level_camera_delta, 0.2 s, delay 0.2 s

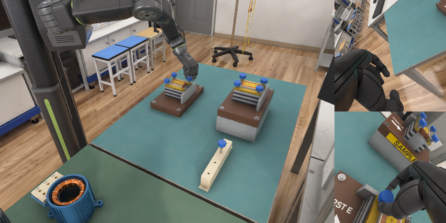R 84 506 957, -6 100 -2, 79 3 -61, 11, tips 13 22 104, 14 54 106, 6 38 53, -8 36 47, -18 35 43. L -46 436 1366, 0 100 0, -96 0 28, 16, tips 14 -20 90, 14 -59 92, 5 -36 62, -8 -34 55, -18 -33 50. Base. Camera 617, -2 58 81, 100 3 0

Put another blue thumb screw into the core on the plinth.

R500499500500500500506t500496500i500504500m500500500r500499501l500500500 L500500500500500500499t500500500i500501500m500500500r500500500l500500499 B500500500
